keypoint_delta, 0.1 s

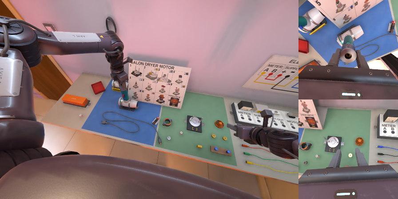R 425 529 220, 2 79 62, 100 0 -4, 39. L -171 519 486, -1 100 0, 66 1 -75, 42. Base. Camera 756, 0 81 59, 100 0 0

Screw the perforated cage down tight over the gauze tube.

R500500500500501501500500501 L501502502474500489526501507 B500500500
